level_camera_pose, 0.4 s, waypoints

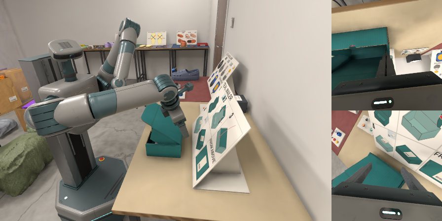R 50 423 675, 23 84 48, 33 40 -85, 110. L -37 446 829, 81 57 -11, 11 3 99, 2. Base. Camera 1367, -2 46 89, 100 4 0
R512606419523584548533540415110 L491612457581557489511503599002 B500500500

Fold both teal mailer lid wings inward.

R511615425518584552536543417110 L491612457581557489511503599000
